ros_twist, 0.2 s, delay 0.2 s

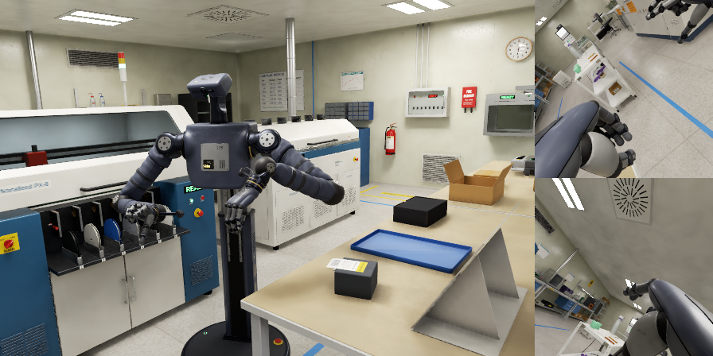R 537 -116 1040, 89 16 -42, 42 7 91, 96, tips 15 -12 123, 24 106 124, 6 107 125, -10 40 67, -21 39 60. L 478 203 1036, 8 -6 -99, -82 57 -10, 12, tips 15 -33 124, 21 -60 126, 4 -60 125, -12 -61 121, -28 -63 109. Base. Camera 1620 613 1428, -95 -25 -19, -25 97 -3

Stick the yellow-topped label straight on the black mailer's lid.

right_twist: {linear: {x: 0.000, y: 0.000, z: 0.000}, angular: {x: 0.00, y: 0.00, z: 0.00}}
right_gripper: {position: 0.096}
right_thumb: {thumb_x: 0.000, thumb_y: 0.000, thumb_z: 0.000}
right_index: {index_x: 0.000, index_y: 0.000, index_z: 0.000}
right_middle: {middle_x: 0.000, middle_y: 0.000, middle_z: 0.000}
right_ring: {ring_x: 0.000, ring_y: 0.000, ring_z: 0.000}
right_little: {little_x: 0.000, little_y: 0.000, little_z: 0.000}
left_twist: {linear: {x: 0.000, y: 0.000, z: 0.000}, angular: {x: 0.00, y: 0.00, z: 0.00}}
left_gripper: {position: 0.012}
left_thumb: {thumb_x: 0.000, thumb_y: 0.000, thumb_z: 0.000}
left_index: {index_x: 0.000, index_y: 0.000, index_z: 0.000}
left_middle: {middle_x: 0.000, middle_y: 0.000, middle_z: 0.000}
left_ring: {ring_x: 0.000, ring_y: 0.000, ring_z: 0.000}
left_little: {little_x: 0.000, little_y: 0.000, little_z: 0.000}
cmd_vel: {linear: {x: 0.000, y: 0.000}, angular: {z: 0.63}}
